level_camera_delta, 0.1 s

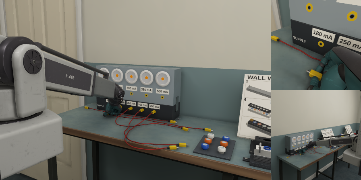R -163 389 1286, -47 87 17, 35 1 94, 0, tips 19 35 103, 19 59 104, 6 36 86, -9 31 78, -18 32 70. Base. Camera 1205, 0 18 98, 100 -1 0

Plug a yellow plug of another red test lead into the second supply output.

R500494500500503500501t500511495i502489494m500498496r500499497l502499496 B500500500
